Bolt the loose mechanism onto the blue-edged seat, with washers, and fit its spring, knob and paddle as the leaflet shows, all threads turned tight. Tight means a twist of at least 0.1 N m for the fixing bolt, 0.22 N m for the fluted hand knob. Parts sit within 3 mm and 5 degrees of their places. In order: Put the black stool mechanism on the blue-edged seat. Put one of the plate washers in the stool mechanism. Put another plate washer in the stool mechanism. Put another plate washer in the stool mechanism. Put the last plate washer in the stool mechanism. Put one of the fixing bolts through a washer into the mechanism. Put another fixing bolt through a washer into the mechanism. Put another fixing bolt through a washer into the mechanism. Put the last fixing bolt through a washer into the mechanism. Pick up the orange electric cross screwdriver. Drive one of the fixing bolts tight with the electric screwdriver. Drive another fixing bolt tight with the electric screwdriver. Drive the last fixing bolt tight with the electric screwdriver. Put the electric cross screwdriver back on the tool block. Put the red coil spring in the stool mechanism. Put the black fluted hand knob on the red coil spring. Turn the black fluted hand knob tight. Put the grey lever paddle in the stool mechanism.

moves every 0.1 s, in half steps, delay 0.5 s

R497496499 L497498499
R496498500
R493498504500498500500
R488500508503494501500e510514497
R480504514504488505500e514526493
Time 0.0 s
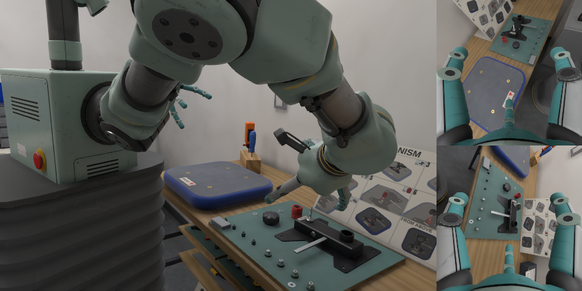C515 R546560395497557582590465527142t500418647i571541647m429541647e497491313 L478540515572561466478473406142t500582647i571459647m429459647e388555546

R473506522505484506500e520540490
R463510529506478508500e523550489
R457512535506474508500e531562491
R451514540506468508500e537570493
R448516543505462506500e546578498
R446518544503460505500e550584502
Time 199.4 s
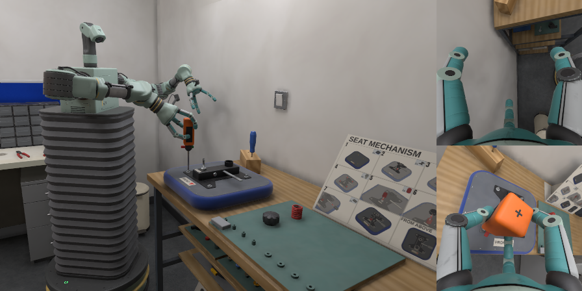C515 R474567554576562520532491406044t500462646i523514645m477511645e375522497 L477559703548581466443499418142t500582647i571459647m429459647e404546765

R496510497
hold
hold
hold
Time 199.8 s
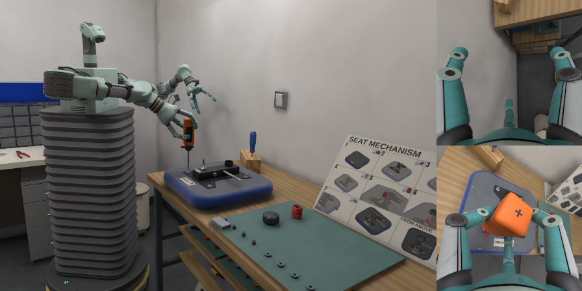C515 R474567554576562520532491406044t500462646i523514645m477511645e375522497 L477559703548581466443499418142t500582647i571459647m429459647e404546765

R497510499
hold
hold
hold
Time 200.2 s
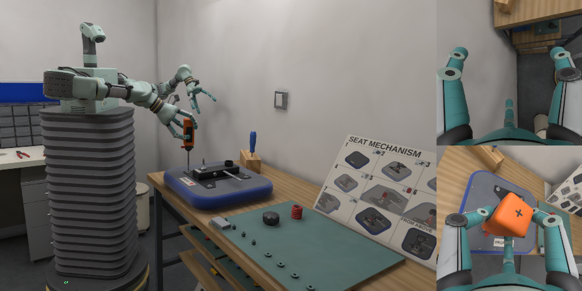C515 R473567554576562520532491406044t500462646i523514645m477511645e375522497 L477559703548581466443499418142t500582647i571459647m429459647e404546765

hold
R496510497
hold
hold
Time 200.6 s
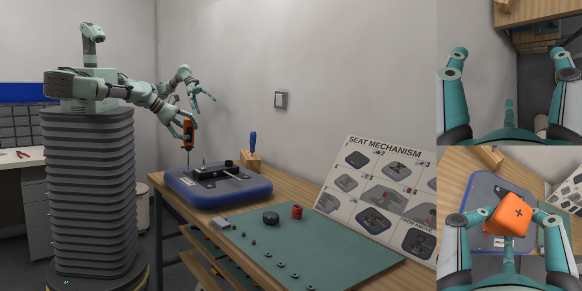C515 R474567554576562520532491406044t500462646i523514645m477511645e375522497 L477559703548581466443499418142t500582647i571459647m429459647e404546765

hold
hold
hold
hold
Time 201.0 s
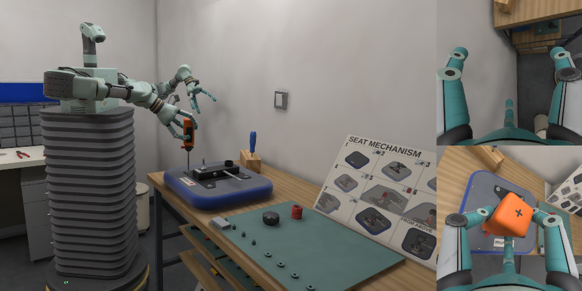C515 R474568554576562520532491406044t500462646i523514645m477511645e375522497 L477559703548581466443499418142t500582647i571459647m429459647e404546764

hold
hold
hold
hold
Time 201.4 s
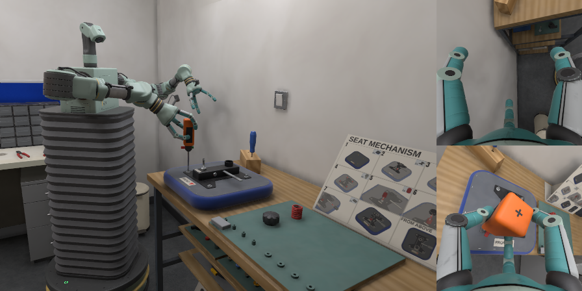C515 R473568554576562520532491406044t500462646i523514645m477511645e375522497 L477559703548581466443499418142t500582647i571459647m429459647e404546764

hold
hold
hold
hold
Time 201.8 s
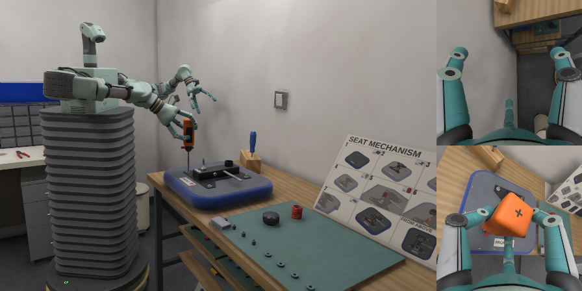C515 R474568554576562520532492406044t500462646i523514645m477511645e375522497 L477559703548581466443499418142t500582647i571459647m429459647e404546764

hold
hold
hold
hold
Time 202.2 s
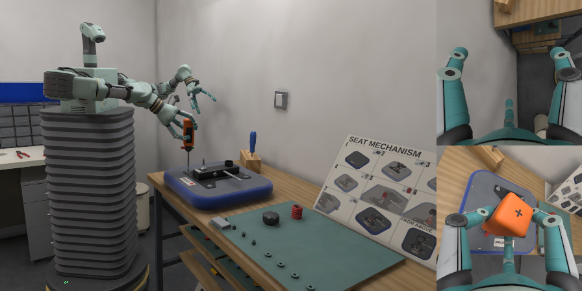C515 R473568554576562520532492406044t500462646i523514645m477511645e375522497 L477559703548581466443499418142t500582647i571459647m429459647e404546765

hold
hold
Ri489478490m506485495
hold
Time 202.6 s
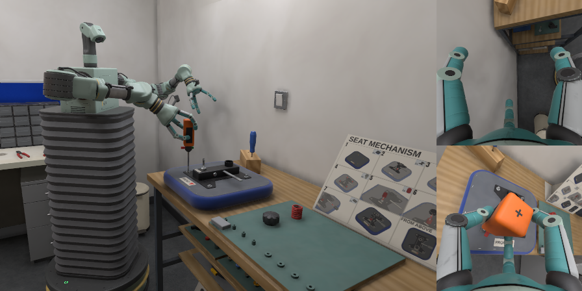C515 R473568554576562520532492406044t500462646i523514645m477511645e375522497 L477559703548581466443499418142t500582647i571459647m429459647e404546765

hold
Rt500530488i486478489
hold
hold
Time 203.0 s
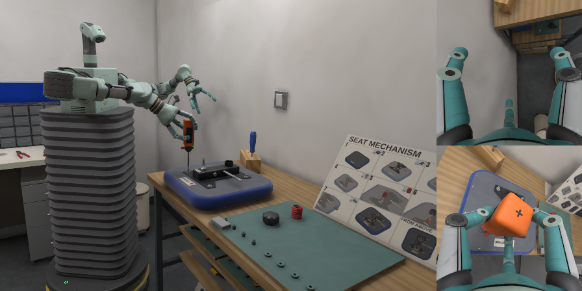C515 R474568554576562520532492406044t500462646i524514646m478511645e375522497 L477559703548581466443499418142t500582647i571459647m429459647e404546765

Ri484477488m504480493
R498504496498504501500
hold
hold
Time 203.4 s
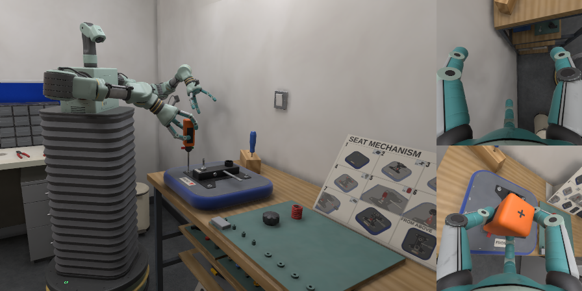C515 R473568554575562521533492406045t500464645i526515646m479514646e375522497 L477559703548581466443499418142t500582647i571459647m429459647e404546765

hold
R498494496
R497488495
R498484496
R498482496
R498482496499496498500
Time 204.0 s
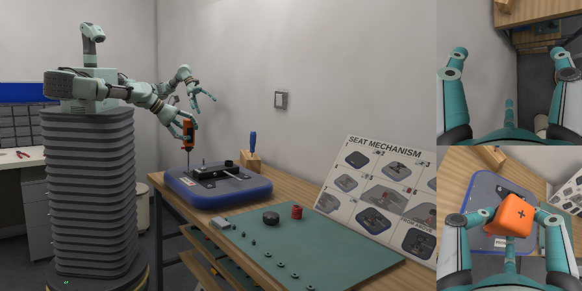C515 R473568554575562521534492406045t500464645i526515646m479514646e375522497 L477559703548581466443499418142t500582647i571459647m429459647e404546765

R499484498499486498500m505483494
R500484500499478498500
R501484502501474497500
R499486503501474497500e498488501
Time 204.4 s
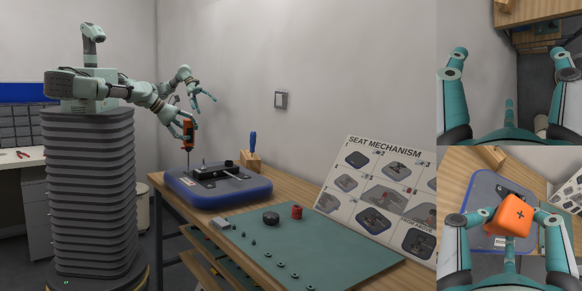C515 R473568554575563521533492406044t500463645i525515646m478513646e375522497 L478560703548581466443499418142t500582647i571459647m429459647e404546765

R498496501500476500500i489478491
R500496500500482500500
R500496500
hold
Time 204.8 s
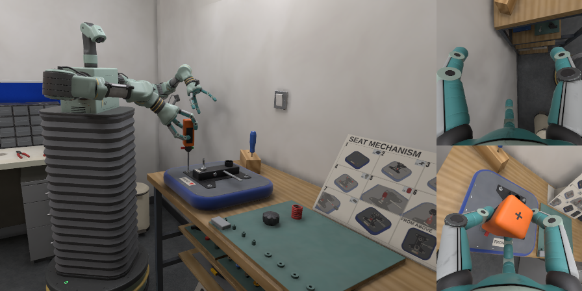C515 R474567553573563526540491409044t500462646i522515645m476511646e374521496 L478559703548581466443499418142t500582647i571459647m429459647e403546765

hold
hold
hold
R496484500
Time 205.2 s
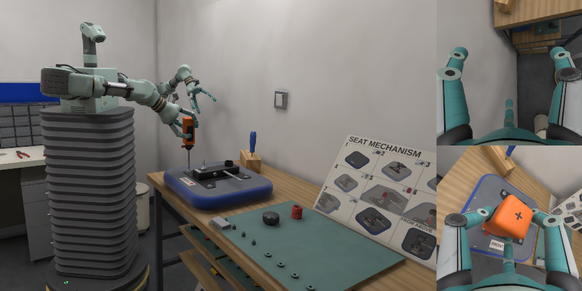C515 R474566554570563534550491414044t500462646i522515645m476511646e373520496 L477559703548581466443499418142t500582647i571459647m429459647e403546765

R498472501
R513456498503506501500
R532444493504510503500
R564434486504514503500
R595428480504514503500
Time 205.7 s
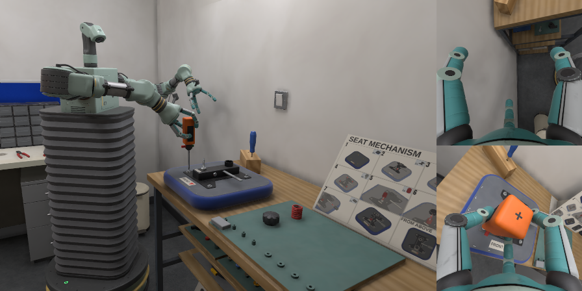C515 R474566554569563535551491415044t500462646i522515645m476511646e373520496 L477559703548581466443499418142t500582647i571459647m429459647e403546765

R619428475502512504500
R634432474501510502500
R641440473496510502500i490478491m508484493
R643452474493510499500e616474581
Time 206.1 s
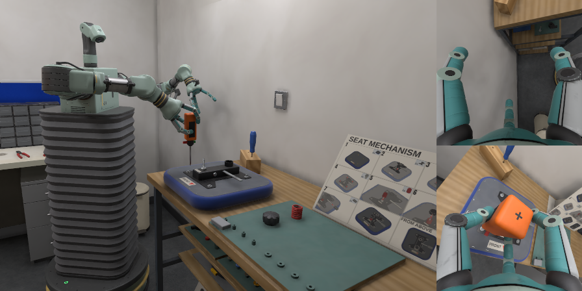C515 R477560553570563534549492413044t500462646i522515645m476511646e374518497 L477559703548581466443499418142t500582647i571459647m429459647e403546765

R641478475488512495500e617488588
R637508479486514494500
R628544484490514494500
R616568492496512497500
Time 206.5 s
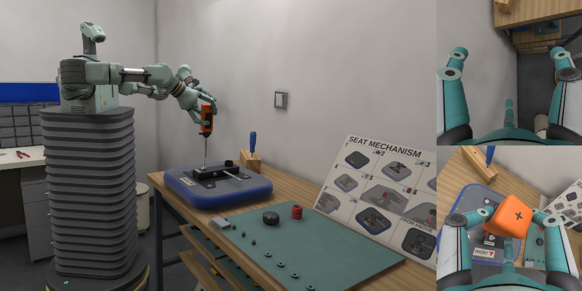C515 R495551549571564530544494410044t500462646i522515645m476511646e386513503 L478560703548581466443499418142t500582647i571459647m429459647e404546765

R592582497504510498500
R566582499507508501500
R535560498
hold
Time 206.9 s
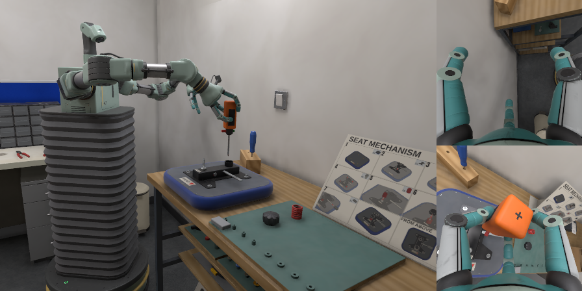C515 R517548545573565523538489408044t500462646i522515645m476511645e402510515 L477560703548581466443499418142t500582647i571459647m429459647e403546765

R500510500
hold
hold
hold
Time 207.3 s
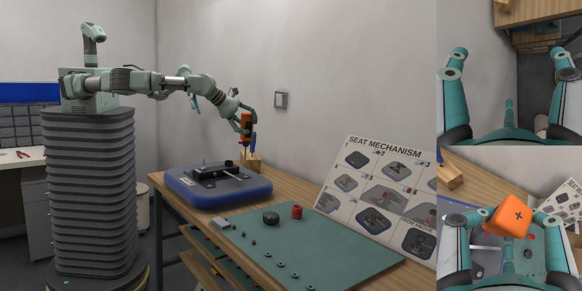C515 R532560544574564520534490406044t500462646i522515645m476511645e416518527 L478560703548581466443499418142t500582647i571459647m429459647e403546765

R497504499
R497512499
R496516500502498499500
R494516501
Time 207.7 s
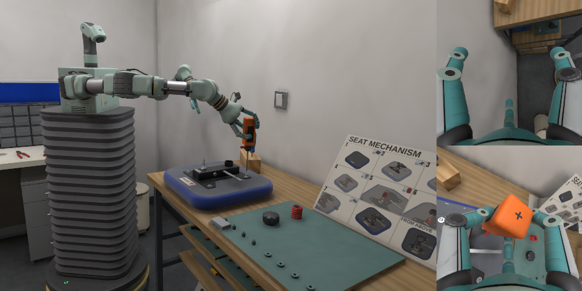C515 R534563544574564520533491406044t500462646i522515645m476511645e418522530 L477559703548581466443499418142t500582647i571459647m429459647e403546765

R494510501
hold
hold
hold
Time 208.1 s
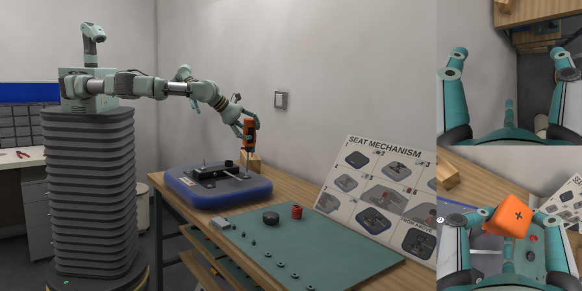C515 R534564544574564520533491406044t500462646i522515645m476511645e419522530 L478560703548581466443499418142t500582647i571459647m429459647e403546765

hold
R496492500
R496486500
R496484500
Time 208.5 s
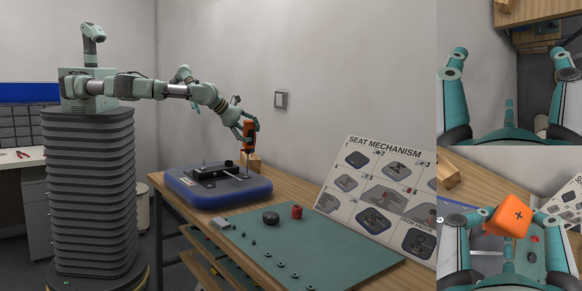C515 R534566544574563521534491406044t500462646i522515645m477511645e419524530 L477559703548581466443499418142t500582647i571459647m429459647e403546765

hold
hold
hold
hold
hold
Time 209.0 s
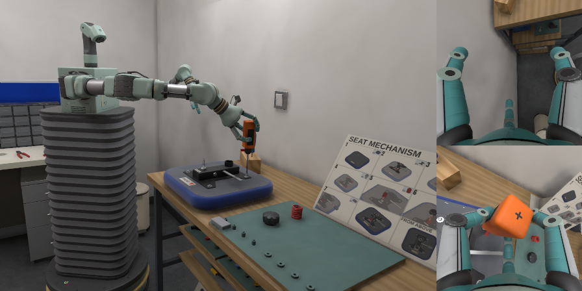C515 R534566544574564521534491406044t500462646i522515645m477511645e419524530 L478560703548581466443499418142t500582647i571459647m429459647e403546765

hold
Ri491478491
hold
R493494499
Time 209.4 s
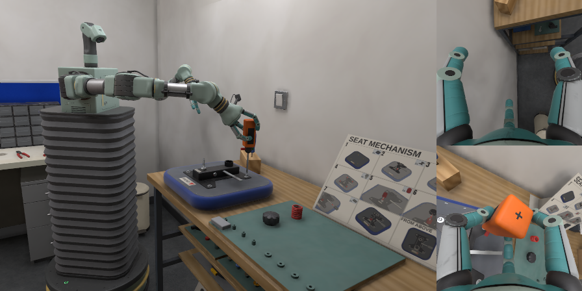C515 R534565544574564521534491406044t500462646i522515645m477511645e419523530 L477559703548581466443499418142t500582647i571459647m429459647e403546765

hold
hold
R494496501
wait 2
R494500501
R494504501
R494506501
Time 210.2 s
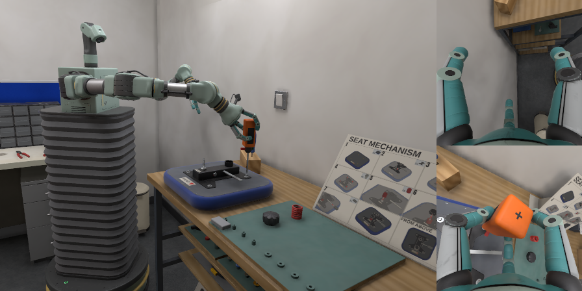C515 R534565544574564521534491406044t500462646i522515645m477511645e419523530 L477560703548581466443499418142t500582647i571459647m429459647e403546765

R494506501
R495504503
hold
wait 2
R494502501
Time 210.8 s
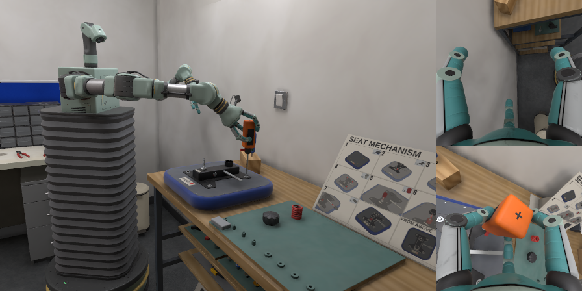C515 R534566544574564521534491406044t500462646i522515645m477511645e419524530 L477560703548581466443499418142t500582647i571459647m429459647e403546765

R496504500
R496506500
R496508500
hold
R496510500
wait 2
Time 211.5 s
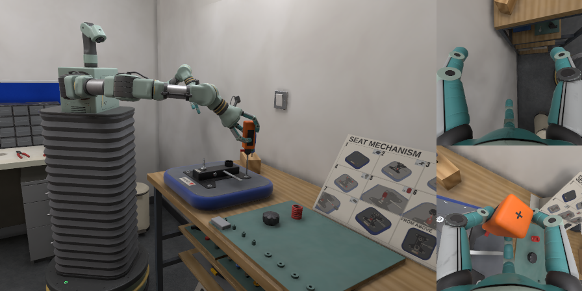C515 R534567544574563521534491406044t500462646i523515645m477511645e419524530 L477559703548581466443499418142t500582647i571459647m429459647e403546765

hold
hold
R495510498
hold
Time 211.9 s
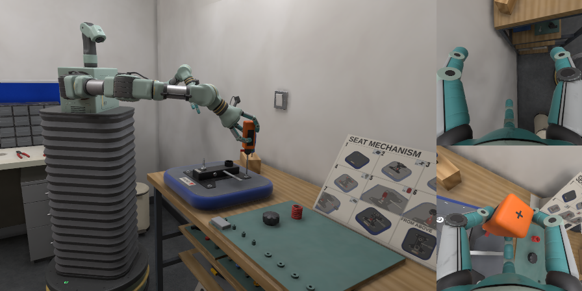C515 R534567544575563521534491406044t500462646i523515645m477512645e419525530 L477559703548581466443499418142t500582647i571459647m429459647e403546765

hold
hold
hold
hold
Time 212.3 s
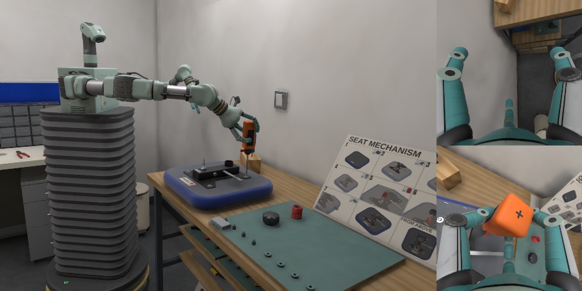C515 R534567544575563521534492406044t500462646i523514645m478512645e419525530 L477560703548581466443499418142t500582647i571459647m429459647e403546765

R495510498
hold
hold
hold
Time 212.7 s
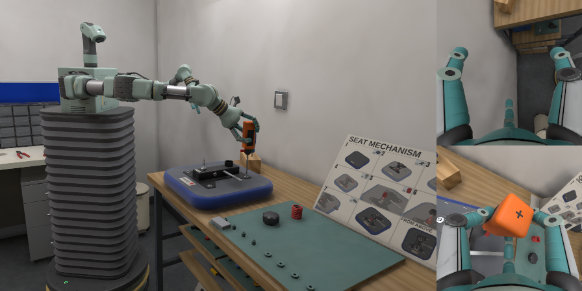C515 R534567544575563521534492406044t500462646i523514645m478512645e419525530 L477559703548581466443499418142t500582647i571459647m429459647e403546765

R496512497
hold
hold
hold
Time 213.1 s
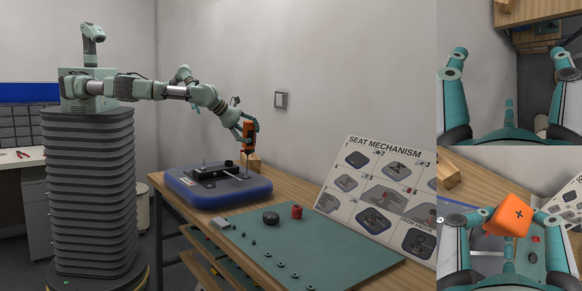C515 R534567544575563521534492406044t500462646i523514645m478512645e419525529 L477560703548581466443499418142t500582647i571459647m429459647e403546765

hold
R496512500
hold
hold
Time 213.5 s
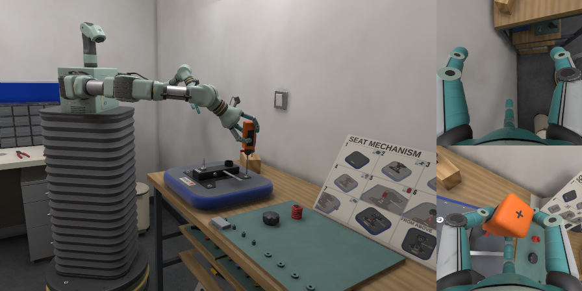C515 R534567544575563521534492406044t500462646i524514645m478512645e419525530 L477559703548581466443499418142t500582647i571459647m429459647e403546765

hold
hold
R496512497
hold
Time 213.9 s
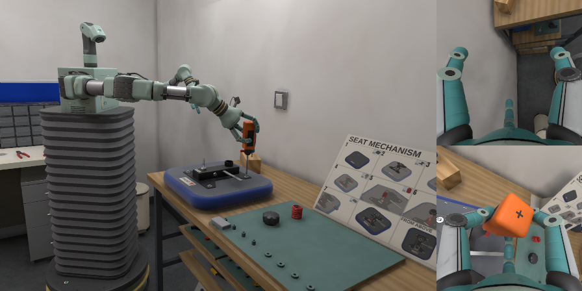C515 R534567544575563521534492406044t500462646i524514645m478512645e419526530 L477560703548581466443499418142t500582647i571459647m429459647e403546765

hold
R495512498
hold
hold
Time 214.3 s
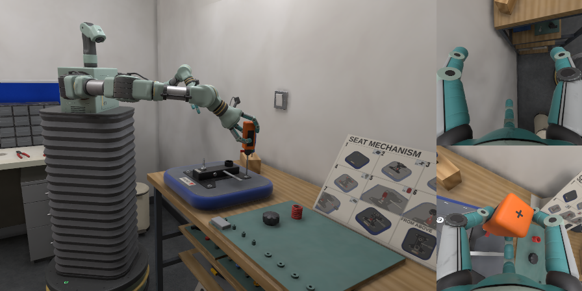C515 R534567545575563521534492406044t500462646i524514645m478512645e419526530 L477560703548581466443499418142t500582647i571459647m429459647e403546765

hold
Ri488479491m506483494
hold
hold
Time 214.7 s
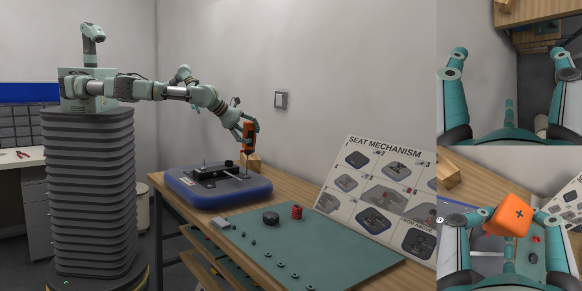C515 R534568545575563521534492406044t500462646i524514645m478512645e419526530 L477559703548581466443499418142t500582647i571459647m429459647e403546765

hold
hold
hold
hold
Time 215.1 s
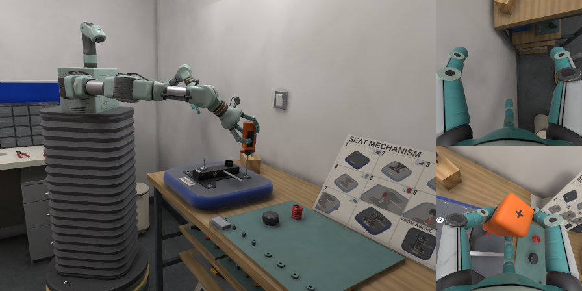C515 R534568545575563521534492406044t500462646i524514645m478512645e419526530 L477559703548581466443499418142t500582647i571459647m429459647e403546765

hold
hold
hold
hold
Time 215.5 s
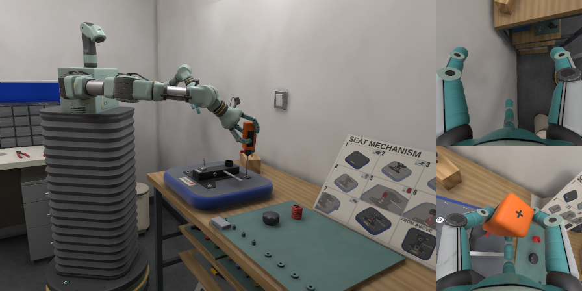C515 R534568545575563521534492406044t500462646i524514645m478512645e419526530 L477559703548581466443499418142t500582647i571459647m429459647e403546765

hold
hold
hold
hold
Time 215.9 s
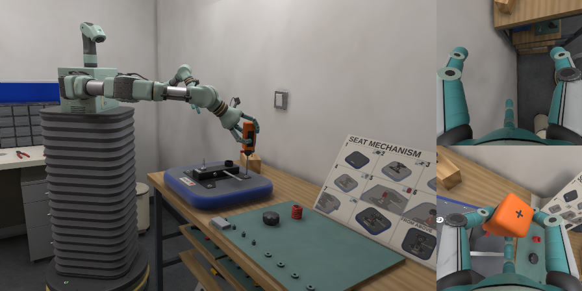C515 R534568545575563521534492406044t500462646i524514645m478512645e419526530 L477559703548581466443499418142t500582647i571459647m429459647e403546765

hold
hold
hold
hold
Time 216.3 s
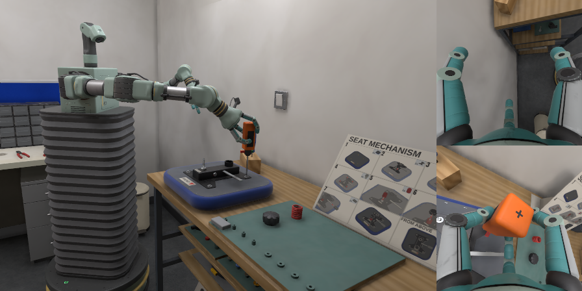C515 R534568545575563521534492406044t500462646i524514645m478512645e419526530 L477559703548581466443499418142t500582647i571459647m429459647e403546765

hold
hold
hold
hold
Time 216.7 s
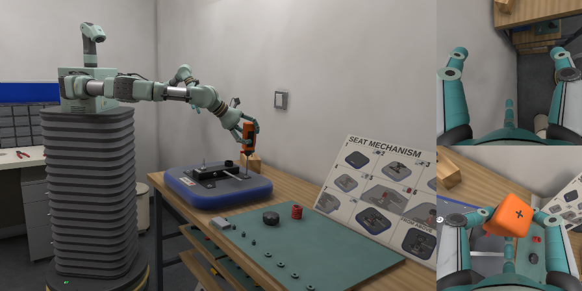C515 R534568545575563521534492406044t500462646i524514645m478512645e419526530 L477560703548581466443499418142t500582647i571459647m429459647e403546765

Ri485478489m504482494
R496506495
hold
hold
